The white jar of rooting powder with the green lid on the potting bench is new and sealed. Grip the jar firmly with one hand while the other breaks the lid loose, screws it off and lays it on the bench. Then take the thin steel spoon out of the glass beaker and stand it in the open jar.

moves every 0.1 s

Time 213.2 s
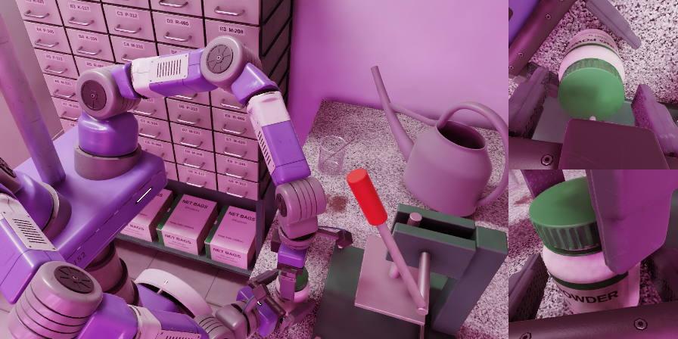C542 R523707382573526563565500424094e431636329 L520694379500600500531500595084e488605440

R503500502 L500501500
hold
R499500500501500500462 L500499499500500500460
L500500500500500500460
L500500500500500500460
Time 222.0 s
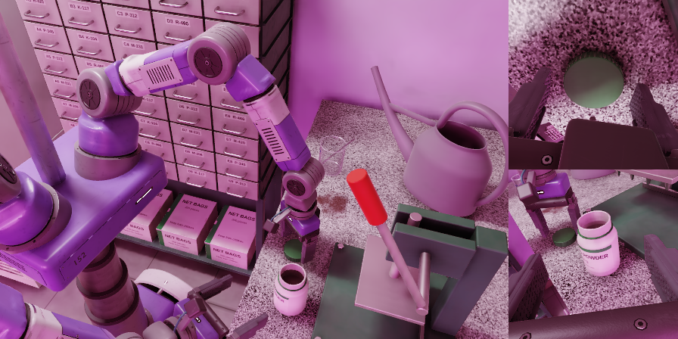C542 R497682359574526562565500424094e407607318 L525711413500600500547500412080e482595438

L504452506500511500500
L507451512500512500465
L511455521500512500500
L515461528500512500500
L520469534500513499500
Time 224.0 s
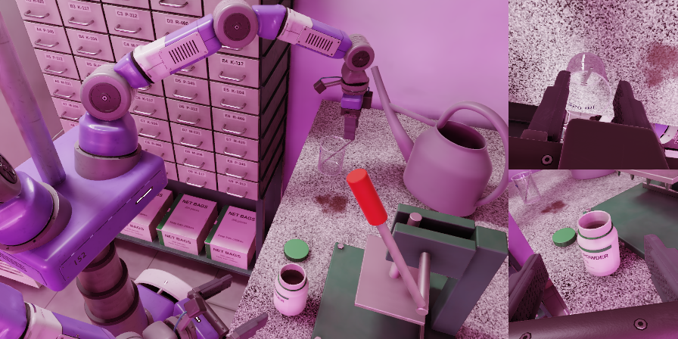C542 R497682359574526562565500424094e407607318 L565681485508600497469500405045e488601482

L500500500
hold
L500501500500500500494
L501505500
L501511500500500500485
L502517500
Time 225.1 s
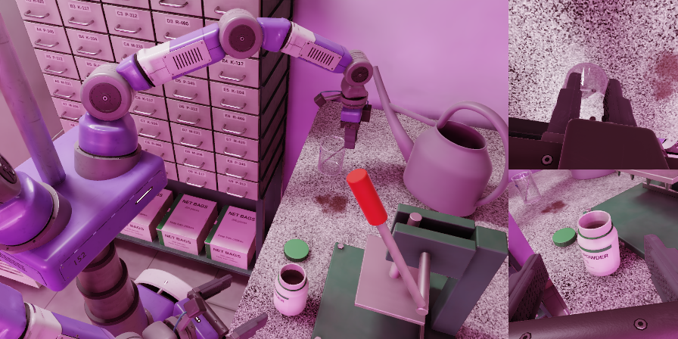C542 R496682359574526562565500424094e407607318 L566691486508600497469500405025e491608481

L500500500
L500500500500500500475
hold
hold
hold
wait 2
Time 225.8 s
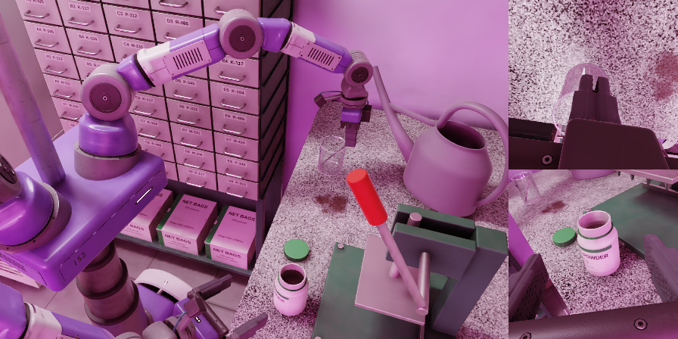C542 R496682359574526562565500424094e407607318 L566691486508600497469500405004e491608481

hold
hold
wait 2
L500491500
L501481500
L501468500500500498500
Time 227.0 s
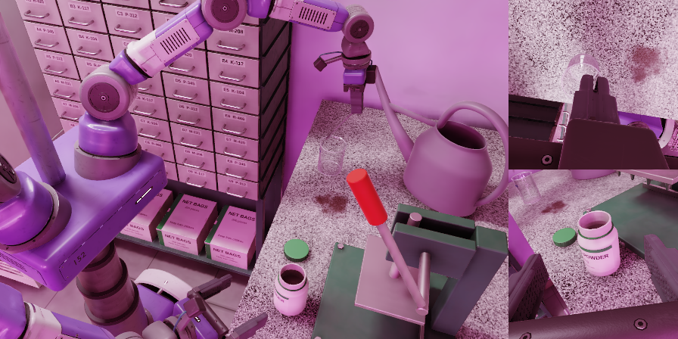C542 R496682359574526562565500424094e407607318 L566662484516599495469500405003e483592482

L493476464
L489490455
L488498451
L488500450
L488501450
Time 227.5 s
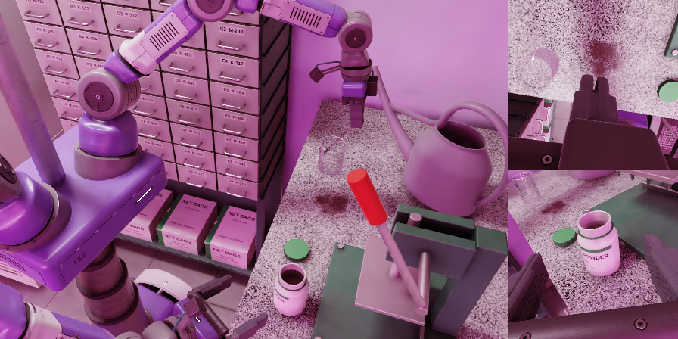C542 R496682359574526562565500424094e407607318 L560656457516599495469500405003e478583473

L487500450
L487500450
L487500450499500500500
L488500450
L488500451
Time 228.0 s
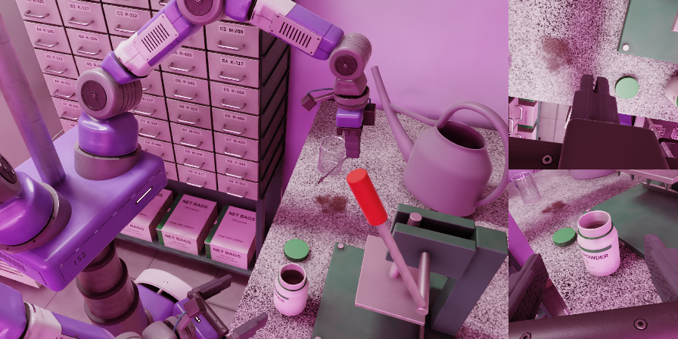C542 R496682359574526562565500424094e407607318 L553656430516598494469500405003e476580462

L488500451
L488500450
L488500450
L488500450
L488500451
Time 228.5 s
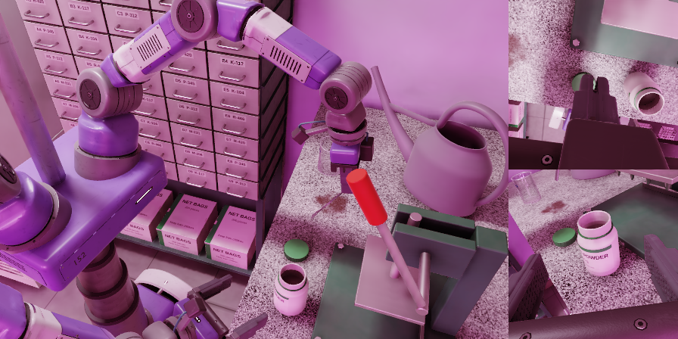C542 R496682359574526562565500424094e407607318 L548656405516599494469500405003e476582448

L487500451
L487500450
L488500451
L488504455
L488508461
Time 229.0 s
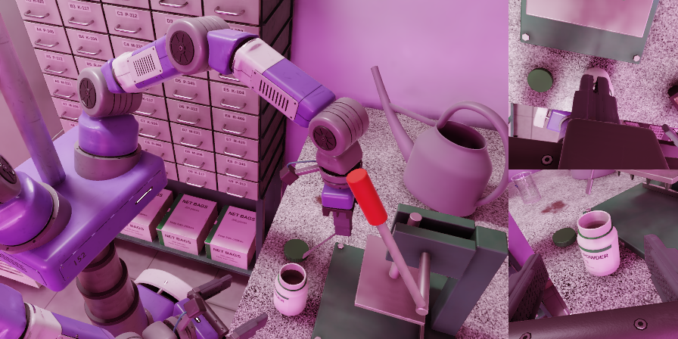C542 R496682359574526562565500424094e407607318 L540657377516599494469500405003e475589431

L490511476
L494512491
L498508499
hold
hold
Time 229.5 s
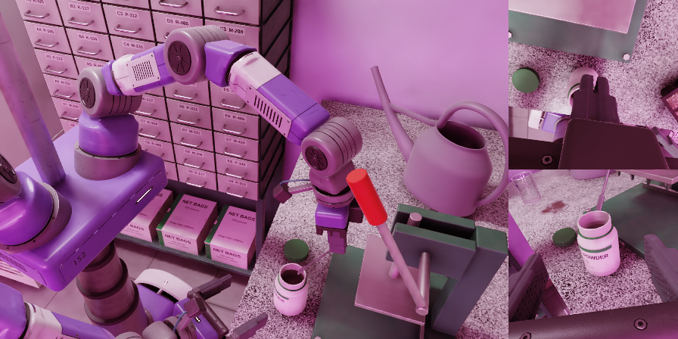C542 R496682359574526562565500424094e407607318 L538661372516598494469500405003e475592427

hold
L497507501501500501500
L496514502501500502500
L496520501502500504500
L498522501502500507500
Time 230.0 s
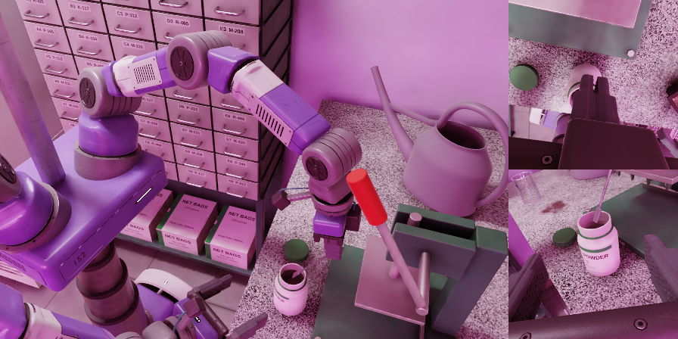C542 R496682359574526562565500424094e407607318 L537667373512599496469500405003e476594426

L498524500502500508500
L498524501502500508500
L497521501502500506500
L497517501502500504500
L497512501
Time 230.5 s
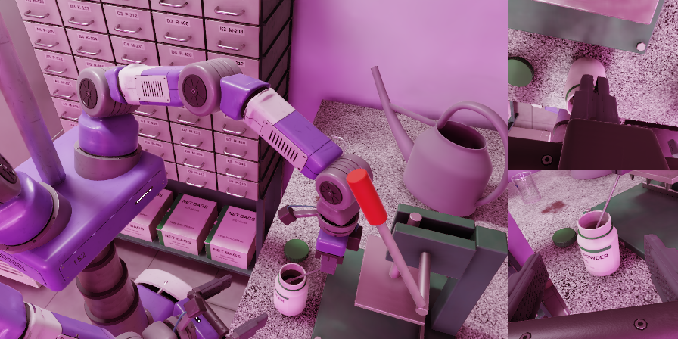C542 R496682359574526562565500424094e407607318 L535678373500600500469500405003e480606422

L497508501500500501500
hold
L499501500
hold
hold
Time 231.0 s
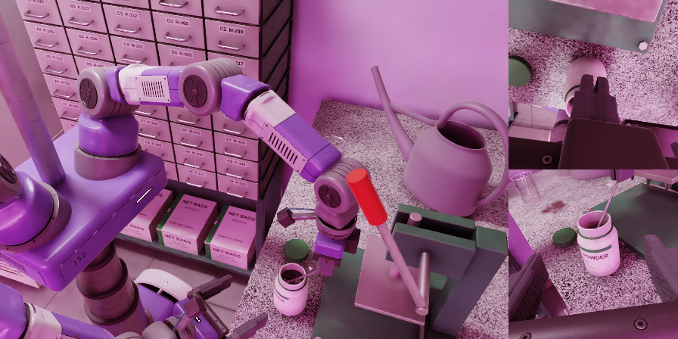C542 R496682359574526562565500424094e407607318 L535680374500600500469500405003e480606423

hold
L500500500500500500519
hold
hold
hold
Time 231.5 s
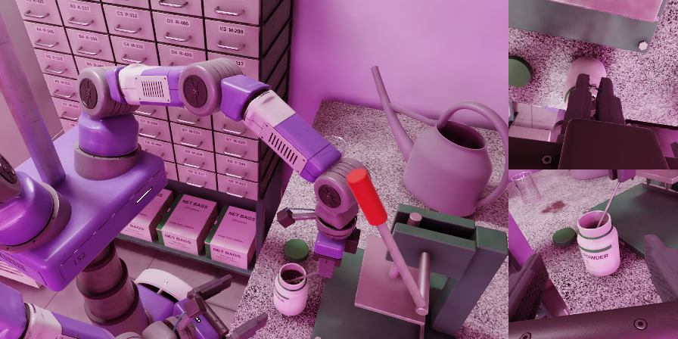C542 R496682359574526562565500424094e407607318 L535680374500600500469500405010e480606423

hold
hold
L500497500500500500540
L500490500500500500540
L498481501500500500540
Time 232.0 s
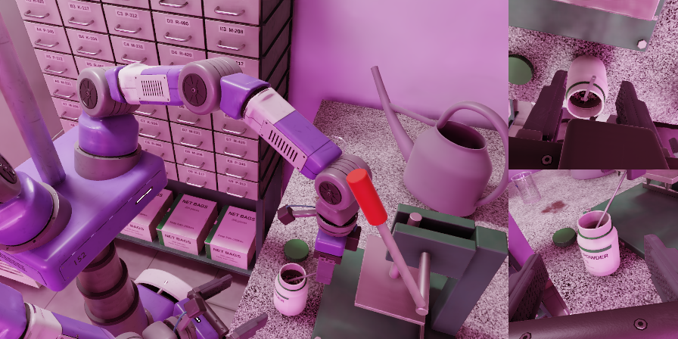C542 R497682359574526562565500424094e407607318 L535677374500600500469500405058e480605423

L496473503500500500540
L492469506500500500529
L489468509
L486470511
L484473512e491472518
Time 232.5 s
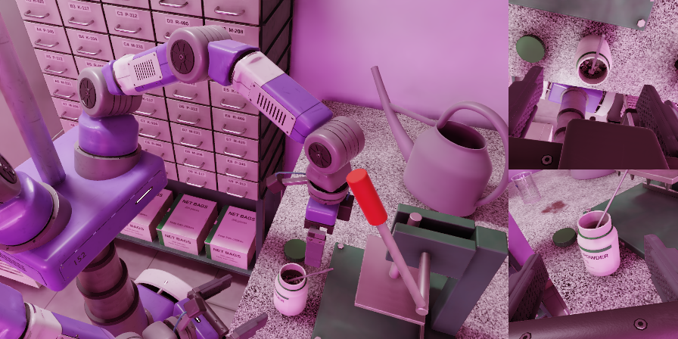C542 R496682359574526563565500424094e407607318 L529660378500600500469500405094e476592428

L486479511
L489485509
L493491505
hold
hold
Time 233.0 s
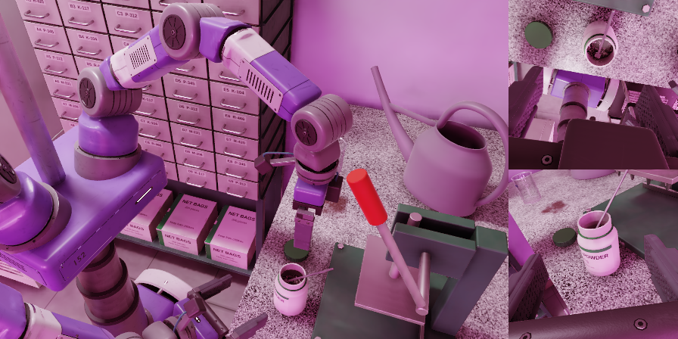C542 R496682359574526562565500424094e407607318 L525655381500600500469500405094e473584434

hold
hold
hold
hold
hold
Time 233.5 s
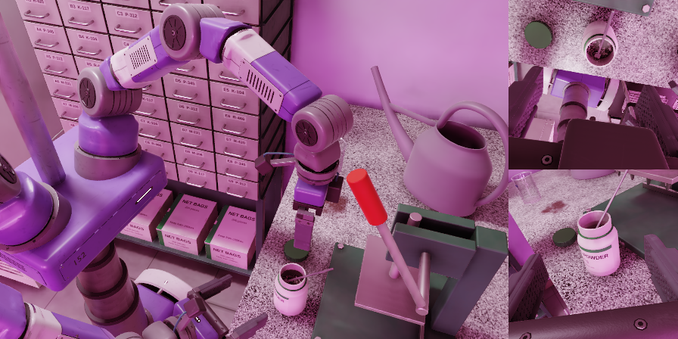C542 R496682359574526562565500424094e407607318 L525655381500600500469500405094e473584433

hold
hold
hold
hold
hold
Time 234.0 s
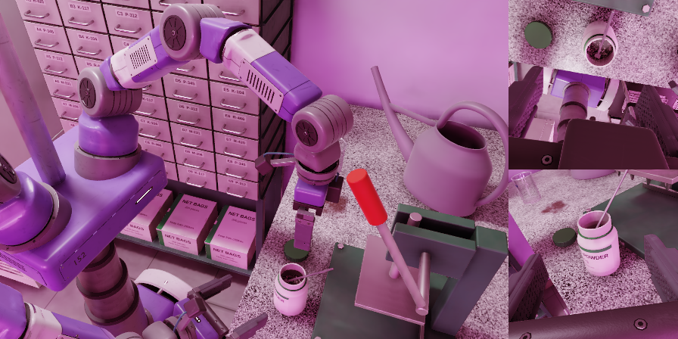C542 R496682359574526562565500424094e407607318 L525655381500600500469500405094e473584433

done
